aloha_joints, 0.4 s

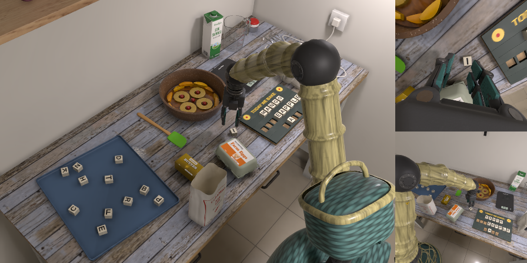R joints 159 8 -33 113 8 -45 27, 576 -532 88, 0 0 -100, -91 -42 0, 40. Torso joints 480. Base. Camera 147 506 1217, 33 -59 -74, -85 -52 4
[2.767, 0.133, -0.569, 1.976, 0.136, -0.785, 0.469, 0.36, 0.480, 0.000, 0.000, 0.000]

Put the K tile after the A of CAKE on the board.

[2.734, 0.106, -0.397, 1.927, 0.099, -0.801, 0.371, 0.36, 0.480, 0.000, 0.000, 0.000]
